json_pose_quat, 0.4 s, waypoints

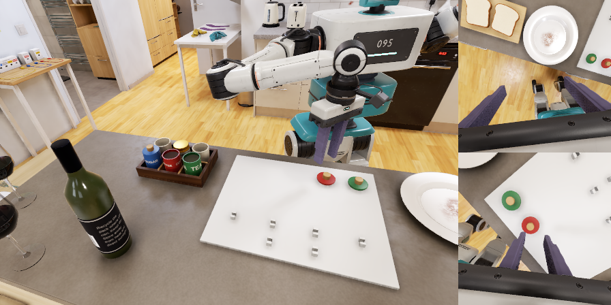R 372 -249 1019, 0 -1 -100, 34 -94 1, 40. L 421 131 1236, 0 0 -100, 0 -100 0, 128. Base. Camera 866 -566 1445, -79 9 -60, 14 99 -5
{"right": {"position": [0.372, -0.249, 1.019], "rotation": [0.004, 0.985, 0.175, -0.003], "gripper": 0.040}, "left": {"position": [0.421, 0.131, 1.236], "rotation": [0.000, -1.000, 0.000, -0.001], "gripper": 0.128}, "base": [0.000, 0.000, 0.000]}

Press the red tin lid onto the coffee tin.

{"right": {"position": [0.377, -0.234, 0.986], "rotation": [0.001, 0.985, 0.175, 0.001]}, "left": {"position": [0.421, 0.131, 1.235]}}
